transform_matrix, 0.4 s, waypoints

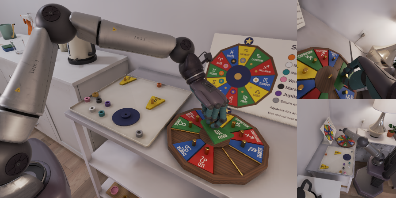R 551 -250 104, -4 -12 -99, -7 -99 12, 3, tips 15 37 124, 24 52 126, 6 57 126, -10 41 59, -21 40 54. Base. Camera 133 -420 462, 56 62 -55, 73 -69 -3
matrix: 0.996 -0.072 -0.043 0.551 -0.076 -0.990 -0.117 -0.250 -0.034 0.120 -0.992 0.104; gripper: 0.003; thumb: 0.015 0.037 0.124; index: 0.024 0.052 0.126; middle: 0.006 0.057 0.126; ring: -0.010 0.041 0.059; little: -0.021 0.040 0.054
base: 0.000 0.000 0.000

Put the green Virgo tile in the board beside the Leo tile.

matrix: 0.869 -0.484 -0.106 0.523 -0.493 -0.864 -0.102 -0.315 -0.042 0.141 -0.989 0.071; gripper: 0.000; thumb: 0.016 0.042 0.123; index: 0.023 0.050 0.125; middle: 0.007 0.053 0.124; ring: -0.010 0.041 0.060
